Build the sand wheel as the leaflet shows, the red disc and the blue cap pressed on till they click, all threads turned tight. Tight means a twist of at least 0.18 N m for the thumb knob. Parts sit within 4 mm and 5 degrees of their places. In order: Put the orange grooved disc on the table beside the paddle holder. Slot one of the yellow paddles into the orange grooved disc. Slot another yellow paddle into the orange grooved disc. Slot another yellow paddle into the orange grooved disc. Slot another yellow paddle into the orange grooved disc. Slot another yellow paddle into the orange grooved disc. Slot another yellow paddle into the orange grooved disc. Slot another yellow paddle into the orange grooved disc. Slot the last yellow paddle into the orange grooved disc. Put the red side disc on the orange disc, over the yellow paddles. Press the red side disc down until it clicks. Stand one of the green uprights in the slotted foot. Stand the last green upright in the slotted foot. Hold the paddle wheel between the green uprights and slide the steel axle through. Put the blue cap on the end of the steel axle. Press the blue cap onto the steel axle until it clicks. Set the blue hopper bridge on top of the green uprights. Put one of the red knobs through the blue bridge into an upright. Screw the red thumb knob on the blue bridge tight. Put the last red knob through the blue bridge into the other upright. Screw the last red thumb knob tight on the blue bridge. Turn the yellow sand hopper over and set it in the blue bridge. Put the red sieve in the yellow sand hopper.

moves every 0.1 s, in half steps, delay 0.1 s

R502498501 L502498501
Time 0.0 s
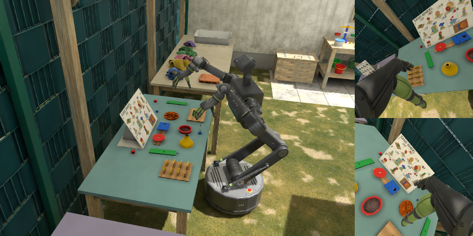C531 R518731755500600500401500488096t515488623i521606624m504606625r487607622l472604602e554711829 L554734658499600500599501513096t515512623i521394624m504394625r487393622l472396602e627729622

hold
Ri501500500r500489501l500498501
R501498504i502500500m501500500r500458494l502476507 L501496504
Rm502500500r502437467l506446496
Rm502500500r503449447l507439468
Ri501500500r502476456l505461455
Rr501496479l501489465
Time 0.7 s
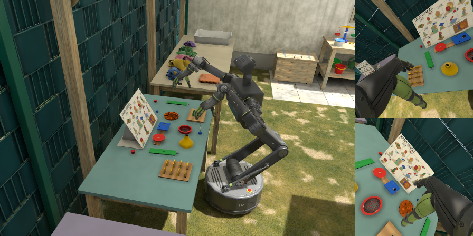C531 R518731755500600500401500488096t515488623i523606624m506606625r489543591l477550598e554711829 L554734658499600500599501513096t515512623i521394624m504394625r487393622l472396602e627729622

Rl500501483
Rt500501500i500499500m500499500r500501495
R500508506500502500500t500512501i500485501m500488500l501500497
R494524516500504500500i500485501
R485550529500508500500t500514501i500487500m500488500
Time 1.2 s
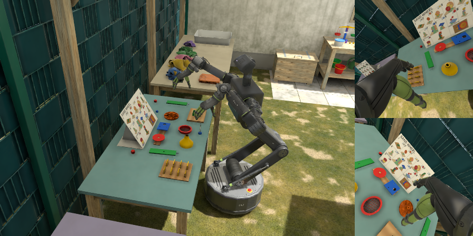C531 R518731755500600500401500488096t515491624i524601625m506603625r490540567l479539560e554711829 L554734658499600500599501513096t515512623i521394624m504394625r487393622l472396602e627729622

R478576541500512500500t500512500i500489500m500488500
R472592549498514501500t500513500i500488500m500488500
R469600554498514501500t500513500i500488500m500488500
R469604556500516500500t500511500i500495500m500488500
R471604553500516500500t500503500i500496500m500495500
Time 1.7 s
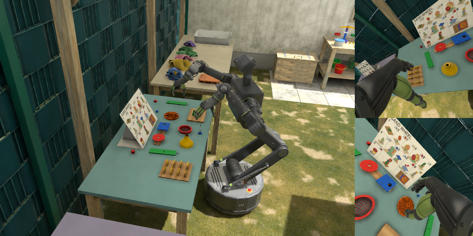C531 R511752766500600500400500499054t515512624i524579625m506583625r490540566l479539560e554723839 L554734659499600500599501513096t515512623i521394624m504394625r487393622l472396602e627729622

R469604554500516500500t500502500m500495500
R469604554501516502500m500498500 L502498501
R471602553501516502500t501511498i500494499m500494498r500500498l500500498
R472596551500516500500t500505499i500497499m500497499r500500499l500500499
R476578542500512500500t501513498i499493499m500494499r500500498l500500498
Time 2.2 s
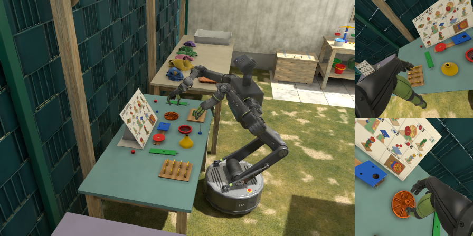C531 R502782780500600500401500514040t515519624i524574625m506574625r490540566l479539560e556738849 L554734658499600500599501513096t515512623i521394624m504394625r487393622l472396602e627729622

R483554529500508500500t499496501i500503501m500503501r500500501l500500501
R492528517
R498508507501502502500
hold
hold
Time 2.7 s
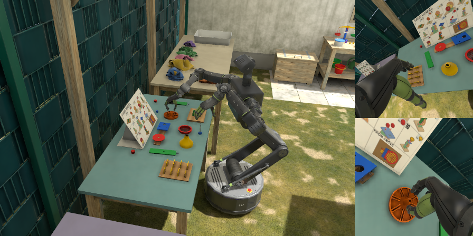C531 R498795787500600500402500521039t515520624i523574626m506574625r490540566l479539560e557744851 L554734659499600500599501513096t515512623i521394624m504394625r487393622l472396602e627729622

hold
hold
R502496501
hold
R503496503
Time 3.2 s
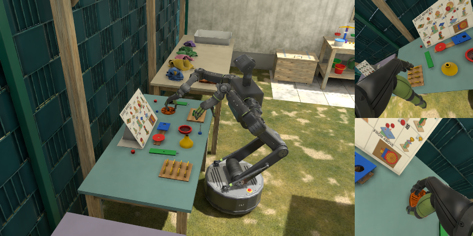C531 R498795787500600500402500521040t515520624i524574626m506575625r490540566l479539560e557744851 L554734658499600500599501513096t515512623i521394624m504394625r487393622l472396602e627729622

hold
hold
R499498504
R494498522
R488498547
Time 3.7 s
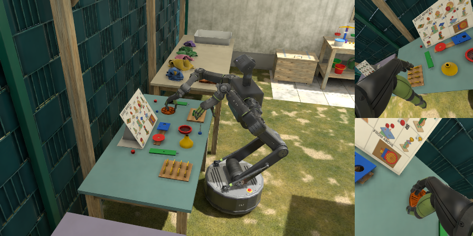C531 R498794787500600500402500521040t515520624i524574626m506575625r490540566l479539560e557744851 L554734658499600500599501513096t515512623i521394624m504394625r487393622l472396602e627729622

R478498574
R473498592
R477498583
R485498560
R492498531
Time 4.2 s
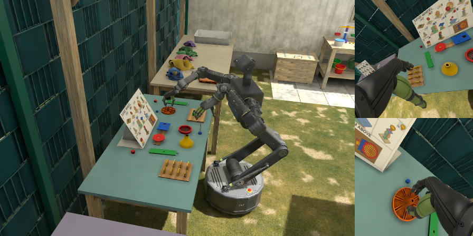C531 R492794806500600500402500521040t515520624i524574626m506575625r490540566l479539560e565744861 L554734659499600500599501513096t515512623i521394624m504394625r487393622l472396602e627729622

hold
hold
hold
hold
hold
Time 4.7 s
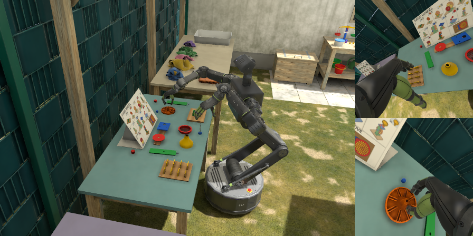C531 R491794809500600500402500521040t515520624i524574626m506575625r490540566l479539560e566744863 L554734659499600500599501513096t515512623i521394624m504394625r487393622l472396602e627729622

R502510499
R502522499
R502534499
R502536499
R502532501
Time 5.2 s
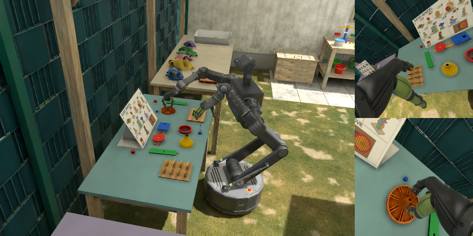C531 R491800809500600500402500521040t515520624i524574626m506575625r490540566l479539560e566746862 L554734659499600500599501513096t515512623i521394624m504394625r487393622l472396602e627729622

R502520501
R502510501
hold
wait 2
Rt500506500i500494500m500495500
hold
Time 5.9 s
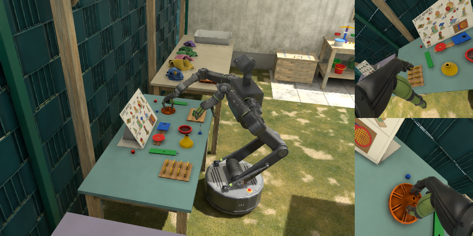C531 R491804809500600500402500521040t515520624i524574626m506575625r490540566l479539560e566748862 L554734659499600500599501513096t515512623i521394624m504394625r487393622l472396602e627729622

Ri500494500m500495500
Rt500504500i500494500m500495500
Rt500504500i500494500m500495500
Rt500504500i500494500m500495500
Rt500504500i500494500m500495500
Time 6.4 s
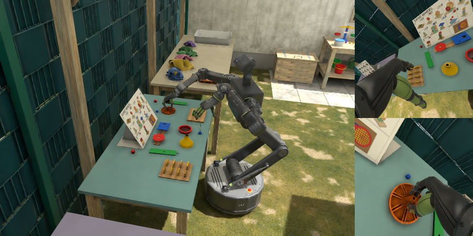C531 R491804809500600500402500521024t515527624i524565626m506567625r490540566l479539560e566748862 L554734659499600500599501513096t515512623i521394624m504394625r487393622l472396602e627729622

Rt500504500i500494500m500495500
Rt500499500m500495500
Rt500499500i500499499m500495500
Rm500495500
Rm500498500
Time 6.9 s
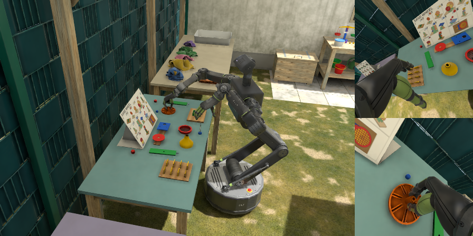C531 R491804809500600500402500521017t515527625i524559626m506560625r490540566l479539560e566748862 L554734659499600500599501513096t515512623i521394624m504394625r487393622l472396602e627729622

Rt501513497i499493498m500496498r500500499l500500499
Rt502524492i498487496m500492495r500500497l501500497
Rt503531488i497484494m499488493
Rt503526490i497487495m499489494r500500497 L502498501
Rt503519494i498490497m500491496r500500497l501500498
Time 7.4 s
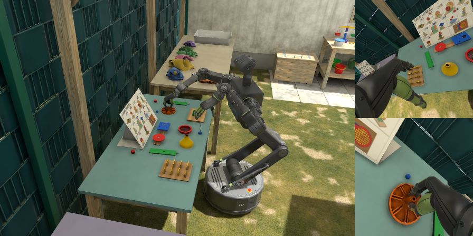C531 R491804809500600500402500521012t514531624i524558625m505558625r490540563l479539557e566748862 L554734659499600500599501513096t515512623i521394624m504394625r487393622l472396602e627729622

Ri498489496l501500498
Rt504519494r500500497l500500498
Rr500500497l500500498
R502494499
R502486499m499492496r500501498l500501498
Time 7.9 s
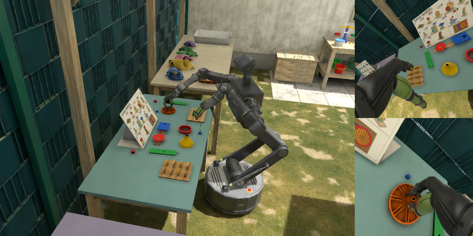C531 R491804809500600500402500522012t514530624i525558625m506558625r490540559l479539554e566748862 L554734659499600500599501513096t515512623i521394624m504394625r487393622l472396602e627729622

R500472500
R501452502
R502444501t504519494r500501499l500501499
R502450501t505522492i497487495m500491495
R502468499t505525491i496486495m500489495r499501499l500501499
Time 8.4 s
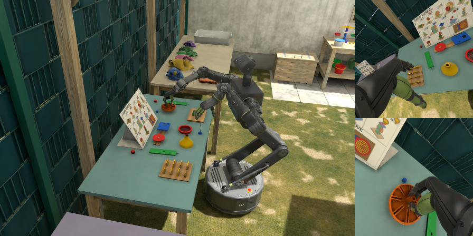C531 R491795809500600500402500522012t514531624i525558625m505558625r490541557l478541552e566745863 L554734659499600500599501513096t515512623i521394624m504394625r487393622l472396602e627729622

R502484499t505527490i496485494r499501499l500501499
hold
Ri497483493m500488494r500501499
Rt505526490r500501499
R502494501e498490501 L502494501
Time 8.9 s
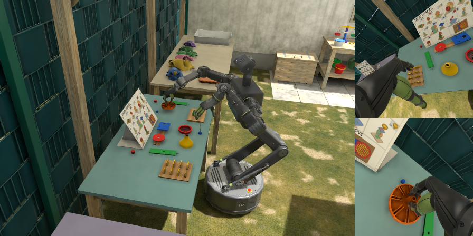C531 R491792809500600500402500521011t514531624i525558626m506558625r490542556l478542551e566743863 L554734659499600500599500513096t515512623i521394624m504394625r487393622l472396602e627729622

R501486502e499480498 L502486501e500488500
R500472500e499472498 L502474501e500476500
R502462499e499466498 L502462501e500464500
R502450499e499458498 L502450501e498456501
R502448501e500456500 L502448501e496454501
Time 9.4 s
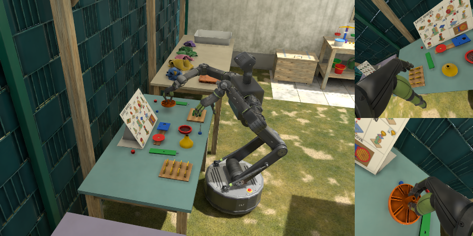C531 R491785809500600500402500521011t514531624i526557626m506558625r490543556l478542551e566737863 L554728659499600500599501513096t515512623i521394624m504394625r487393622l472396602e627724622

R502450501t506526490e500456500 L502450501e496456501
R502456501e499458498 L502456499e498458501
R502458501e499458498 L502458499e500458500
R502454501e499456498 L502454501e500456500
R502454501e499456498 L502454501e500456500
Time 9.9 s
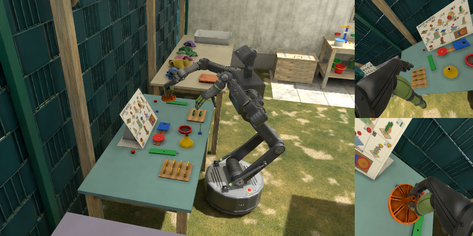C531 R491773809500600500402500521011t514531624i526557626m506558625r490543556l478542551e566725863 L554715659500600500599500513096t515512623i521394624m504394625r487393622l472396602e626712622

R502454501e499456498 L502454501e500456500
R502456501e498458499 L502456501e500458500
R502456499t507526489i495483492e498460499 L502458501e500460500
R502458499e498460499 L502460501e500462500
R502462499e498462499 L502462501e500464500
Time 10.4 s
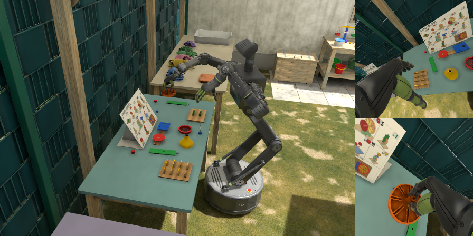C531 R491761809500600500402500521011t515531624i526557625m506558625r490543556l478542551e566714863 L553703659499600500599501513096t515512623i521394624m504394625r487393622l472396602e626700622

R502464501e499466498 L504464501e500466500
R502466501e499468498 L504468501e502468499
R502476501e499472498 L502476501e503470497
R502488501e498484499
hold
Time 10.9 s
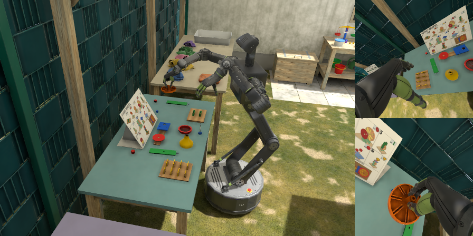C531 R491753809500600500402500521011t516531624i526558625m506557625r490543556l478542551e566704863 L554695659499600500599501513096t515512623i521394624m504394625r487393622l472396602e627691622

R502500501
hold
hold
Rt505526490i494482492m499490495
B500502500
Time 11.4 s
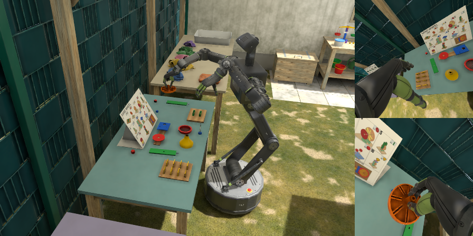C531 R491753809500600500402500521011t516531624i526558625m506557625r490543556l478542551e566704863 L554696659499600500599501513096t515512623i521394624m504394625r487393622l472396602e627691622

B501506500
B501511500
B502515500
B502519500
B503523500
